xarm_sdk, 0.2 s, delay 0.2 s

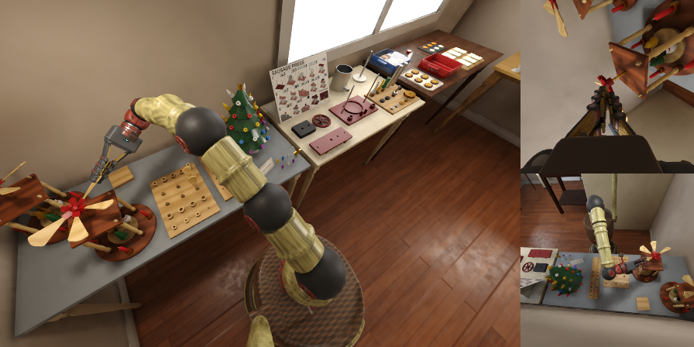R 556 539 1049, -63 72 -30, -16 -50 -85, 3. Base. Camera 44 169 1589, 50 -21 -84, -38 -92 1
arm.set_servo_cartesian([556.0, 538.7, 1049.1, -109.4, 25.1, 32.7])
arm.set_gripper_position(20)
base.move(0.0, 0.0, 0.0)

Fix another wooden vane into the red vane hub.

arm.set_servo_cartesian([545.9, 540.4, 1046.8, -109.1, 24.9, 28.8])
arm.set_gripper_position(0)
base.move(-0.1, -0.1, 0.0)
